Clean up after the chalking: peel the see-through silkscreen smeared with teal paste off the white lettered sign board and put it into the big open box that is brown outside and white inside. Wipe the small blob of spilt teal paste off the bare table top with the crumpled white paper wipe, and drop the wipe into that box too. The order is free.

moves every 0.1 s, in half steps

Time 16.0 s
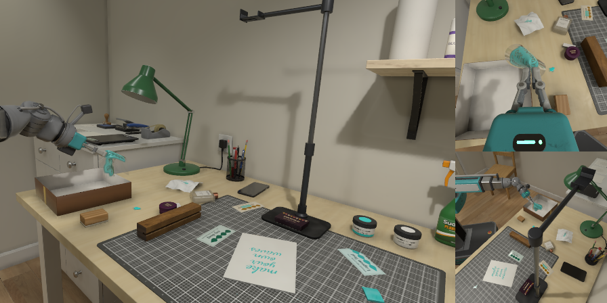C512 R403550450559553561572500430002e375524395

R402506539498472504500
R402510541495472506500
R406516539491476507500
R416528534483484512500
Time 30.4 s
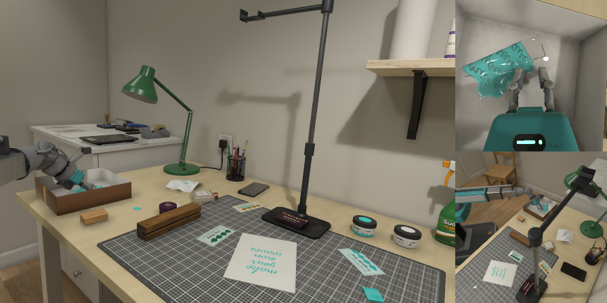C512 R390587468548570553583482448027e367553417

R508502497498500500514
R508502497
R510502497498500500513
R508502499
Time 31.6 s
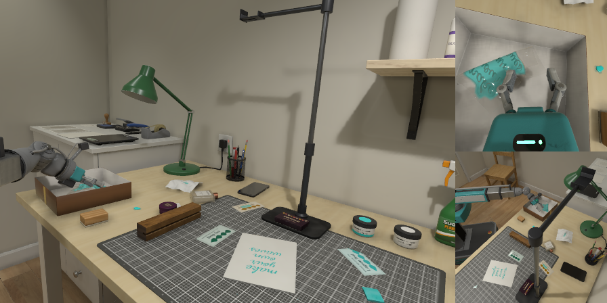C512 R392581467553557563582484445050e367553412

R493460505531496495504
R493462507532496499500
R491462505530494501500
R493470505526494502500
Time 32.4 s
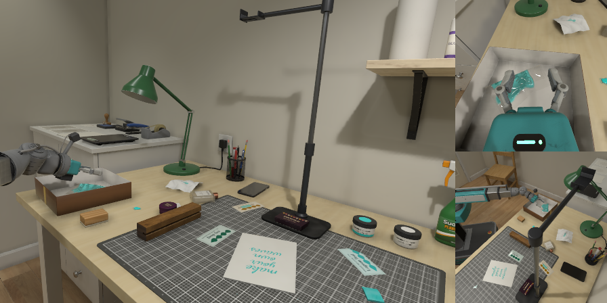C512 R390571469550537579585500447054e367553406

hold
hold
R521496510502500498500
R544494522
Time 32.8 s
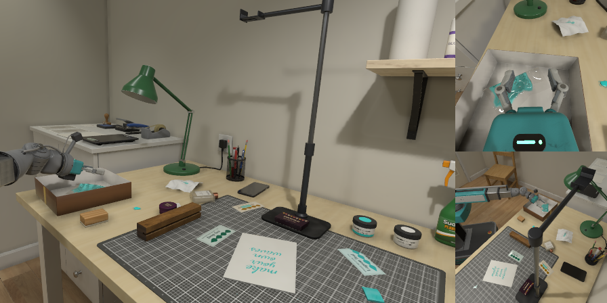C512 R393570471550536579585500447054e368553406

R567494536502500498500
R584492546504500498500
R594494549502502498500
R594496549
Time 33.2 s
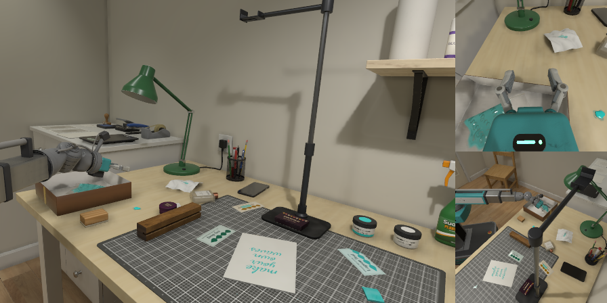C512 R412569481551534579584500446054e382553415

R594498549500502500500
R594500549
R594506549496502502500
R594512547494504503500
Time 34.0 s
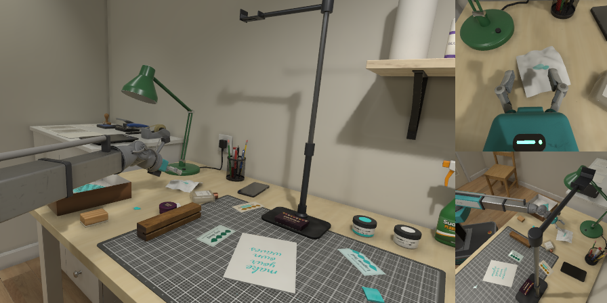C512 R452577502549549572583499444054e419553441

R561526532485500511500
R538516520491500507500
R517508508496500504500
hold
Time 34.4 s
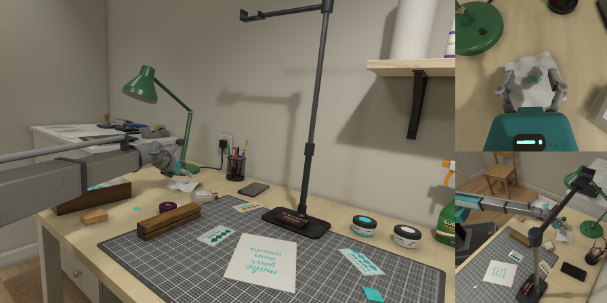C512 R460580506547555569583500444054e429553448

hold
hold
hold
hold
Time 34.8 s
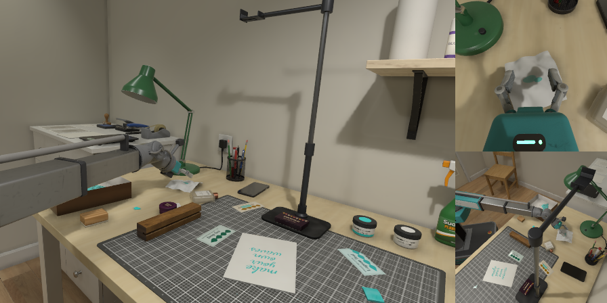C512 R460580506547555569583500444054e429553448

R500502500
R500510500e498510502
R500514500e498514502
R500510500e498510502
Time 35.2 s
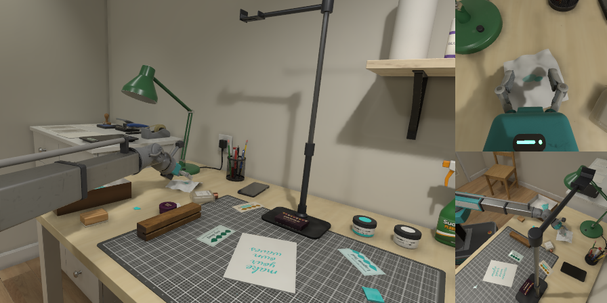C512 R460582506547555569583500444054e429555448

hold
hold
R500504498496500502500
R500510496494500503500
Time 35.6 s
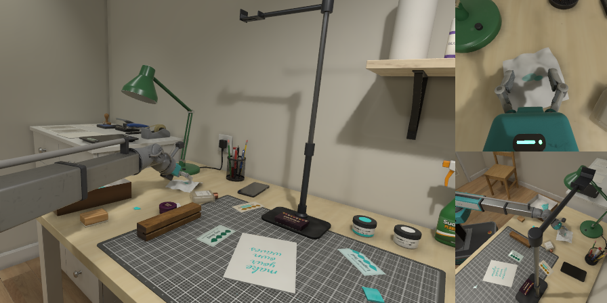C512 R459583506547557568583499444054e429555448

R500516496491500507500
R500520496487500509500
R500522498485502509500
R500520500487500509500
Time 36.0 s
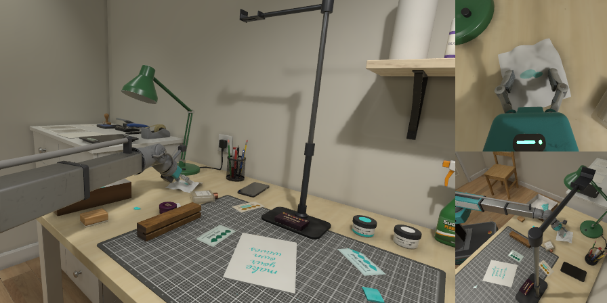C512 R460587505543565562582499443054e430555450

R498514500491500507500
R500508498494500503500
R498504500
hold
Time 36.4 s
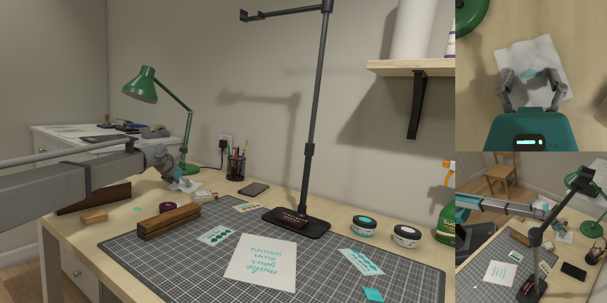C512 R459589505541569560583499444054e431555452

R500500500500500502500
R500500500500500502490
R500500500500500500490
R500500500500500500490
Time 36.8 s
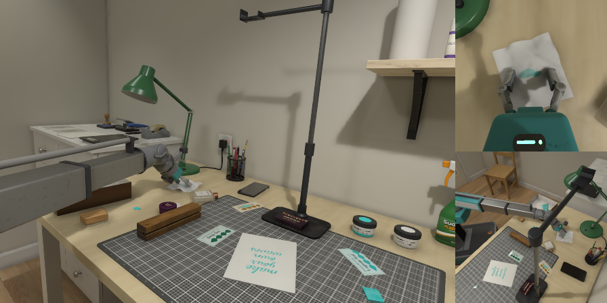C512 R459589505541569560583500444047e432555452

R500500500500500500490
R500500500500500500490
R500500500500500500490
R502500500500500500490
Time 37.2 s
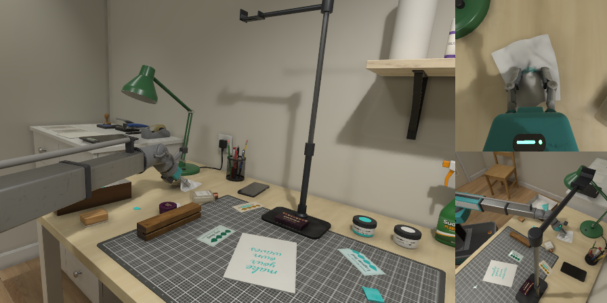C512 R459589505541569560583500444031e432555452

R502500500500500500490
R502502500500500500490
R500502500498500500490
R500502500498500500490
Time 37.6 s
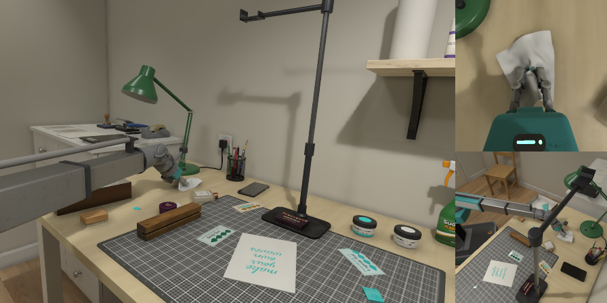C512 R459589505541569560583500444014e432555452

R502502500498500500492
R502502500500500500493
R502502500500500500495
hold
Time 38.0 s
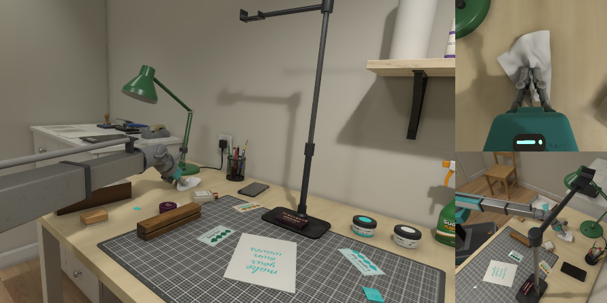C512 R459589505541569560583500444005e432555451

hold
hold
hold
hold
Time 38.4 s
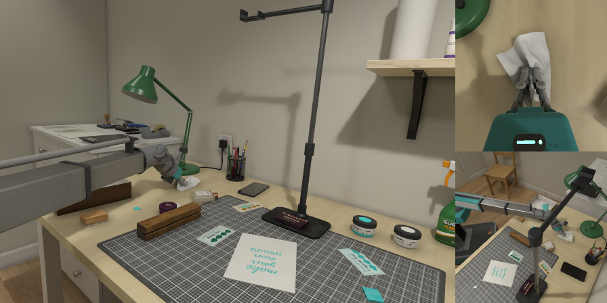C512 R459589505541569560583500444003e432555452

hold
hold
hold
hold
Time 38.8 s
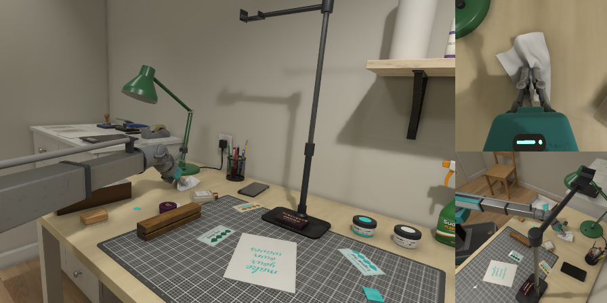C512 R459589505541569560583500444003e432555452

hold
hold
hold
hold
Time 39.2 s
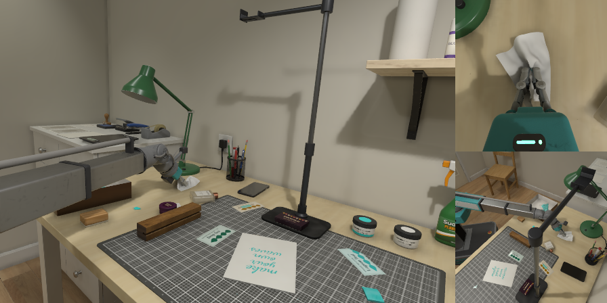C512 R459589505541569560583500444003e432555452

hold
hold
hold
hold
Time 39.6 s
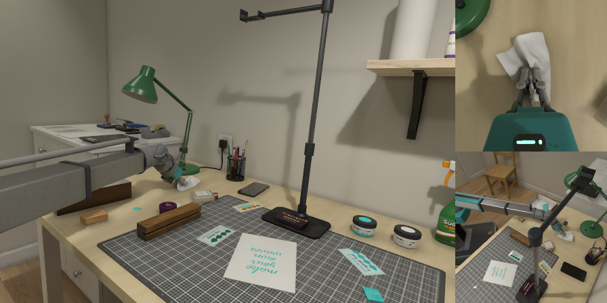C512 R459589505541569560583500444003e432555452

hold
hold
hold
hold
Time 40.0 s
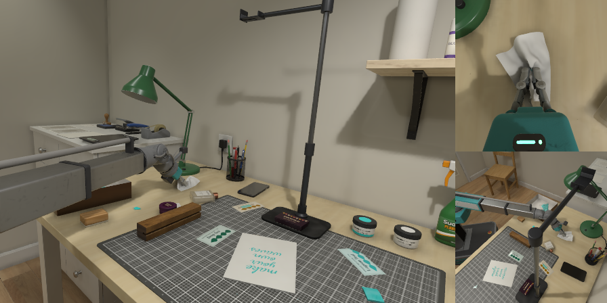C512 R459589505541569560583500444003e432555452

hold
hold
hold
hold
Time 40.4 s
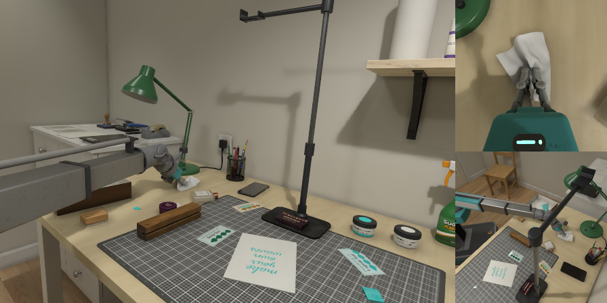C512 R459589505541569560583500444003e432555452

hold
hold
hold
hold
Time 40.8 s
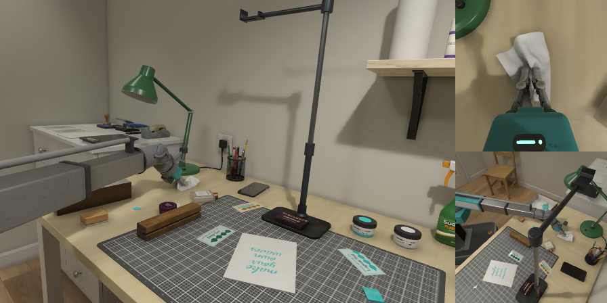C512 R459589505541569560583500444003e432555452

hold
hold
hold
hold
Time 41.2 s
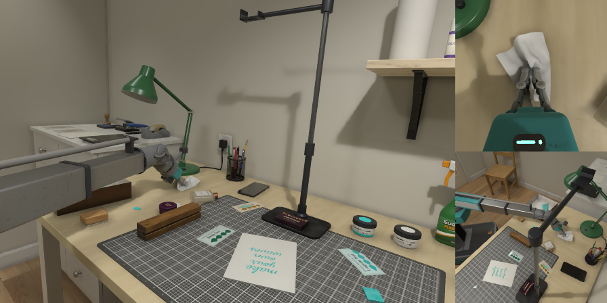C512 R459589505541569560583500444003e432555452

hold
hold
hold
R502498502500502498500
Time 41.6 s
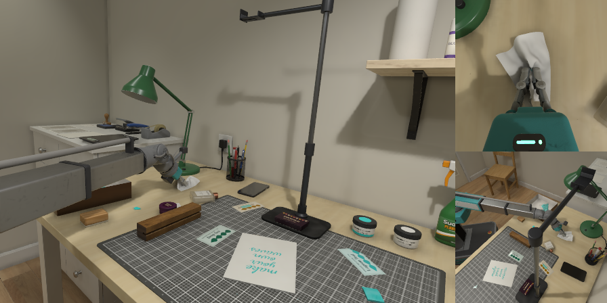C512 R459589505541569560583500444003e432555452

R502492502504502496500
R500484502511500493500
R500476500515500489500
R500472500517500488500
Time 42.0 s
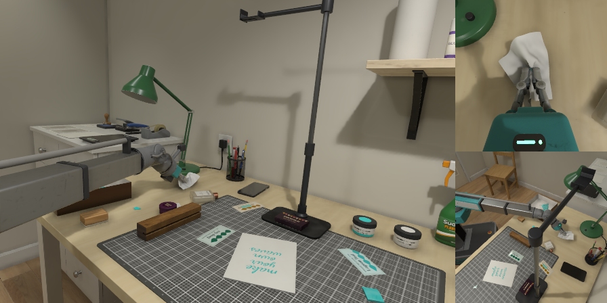C512 R459585505545561565582500443003e430555450

R500468500517500488500
R500474500515500489500
hold
hold
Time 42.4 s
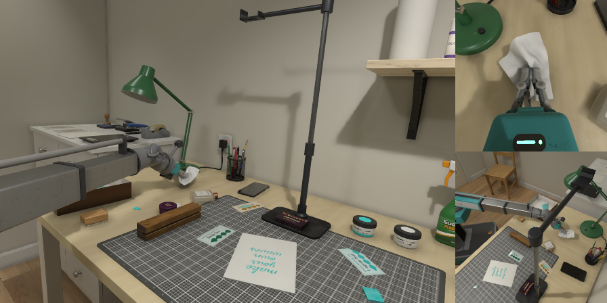C512 R459581505548552570582500443003e428555447

hold
R500488500506500497500
R499478492513500491500
R482480460511500493500
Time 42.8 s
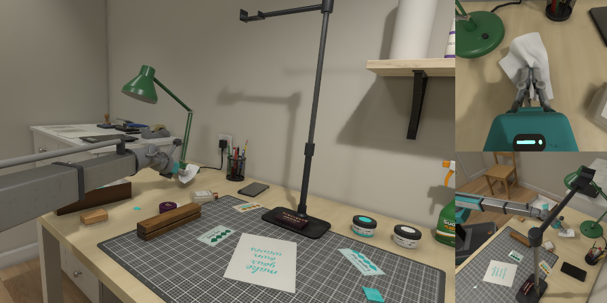C512 R459578504550547573582500443003e427555445

R465488424506498497500
R456492408
R456496408
R456500410500500500500
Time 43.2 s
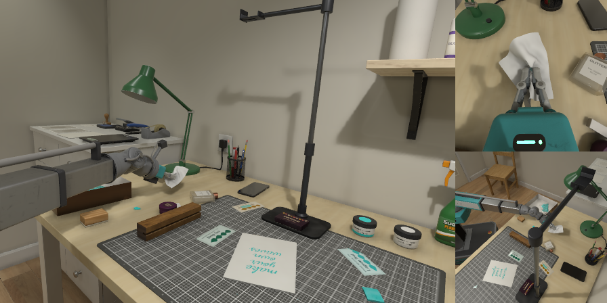C512 R450577484550545574583500444003e419555426

R456500408
R456500410500498498500
R456500410
R456502408
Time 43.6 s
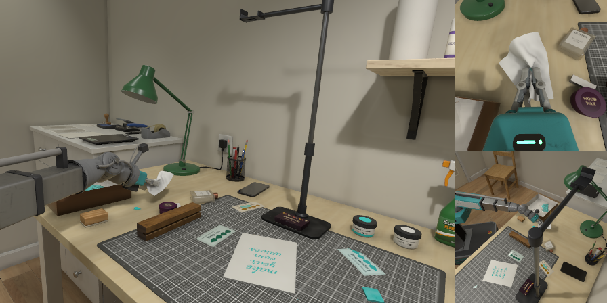C512 R440577463550544575583499445003e410555406

R458506410498500502500
R463516420491500507500
R470526435483500510500
R481538462476500516500
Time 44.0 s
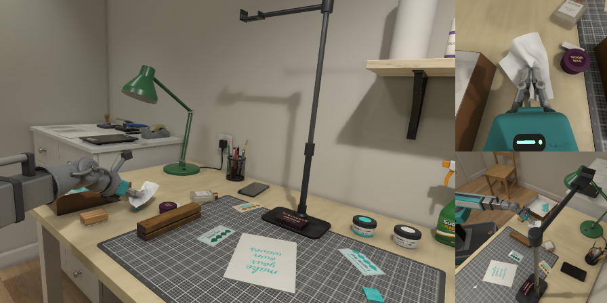C512 R433581447547553570583499445003e403555389

R493544487474500518500
R500534500481498514500
R500518500489498507500
R500510498494500503500
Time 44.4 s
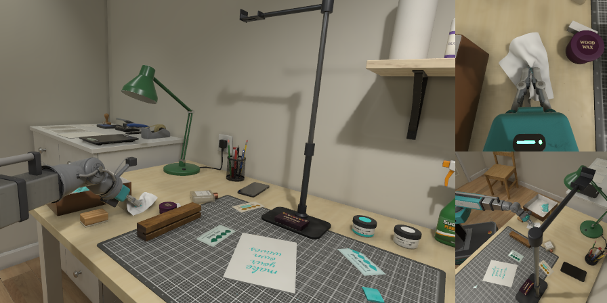C512 R432587446542565563584500446003e405555391

R500506500496500504500
R500504500498500502500
hold
hold
